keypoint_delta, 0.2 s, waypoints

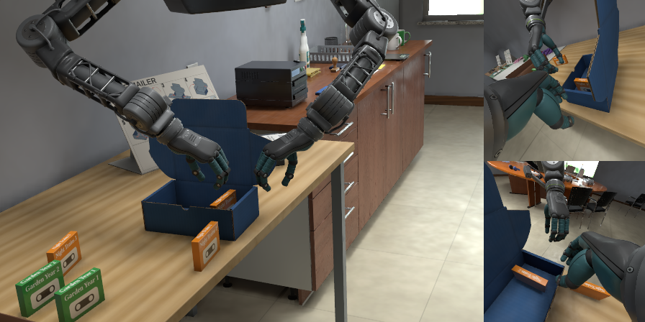R -106 488 1383, 11 94 33, 93 2 -37, 32, tips 15 23 124, 21 71 125, 4 71 125, -13 71 122. L 39 521 1416, -20 97 10, 92 15 37, 40, tips 15 -19 124, 21 -74 125, 4 -74 125, -13 -75 122. Base. Camera 644, -2 31 95, 100 7 0

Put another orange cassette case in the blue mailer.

R480534387516484532508484536t500500500i500500500m500500500r500500500 L499500500504501502496500499t500500500i500500500m500500500r500500500 B500500500
